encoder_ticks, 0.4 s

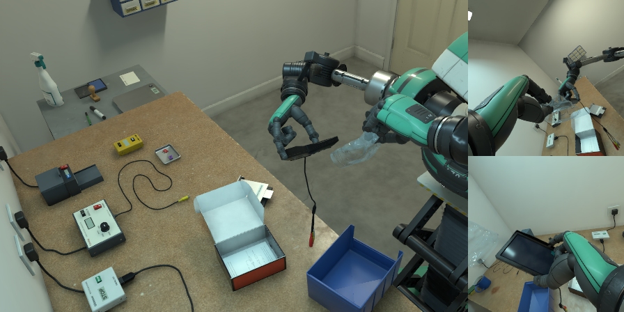R joints 102 77 -63 116 106 -47 65, 497 -154 1238, 10 85 -52, 99 -5 11, 48, tips 15 6 124, 15 93 125, 6 45 62, -10 43 56, -22 42 51. L joints 97 18 -20 79 101 -87 -22, 473 25 1372, 14 -62 -77, 0 78 -62, 0, tips 16 -37 124, 25 -47 125, 6 -45 125, -10 -43 56, -22 -42 51. Torso joints 226. Camera 967 457 1862, -34 -69 -63, -85 52 -11
3204,2923,1333,3371,3251,1515,2782,48,15,6,124,15,93,125,6,45,62,-10,43,56,-22,42,51,3154,2254,1822,2949,3202,1063,1796,0,16,-37,124,25,-47,125,6,-45,125,-10,-43,56,-22,-42,51,226

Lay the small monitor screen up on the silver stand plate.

3244,2993,1366,3337,3222,1362,2769,33,19,46,116,18,55,120,6,45,62,-10,43,56,-22,42,51,2998,2311,1823,3108,3229,1072,1768,0,19,-69,108,18,-32,118,4,-31,116,-10,-43,56,-21,-42,51,226
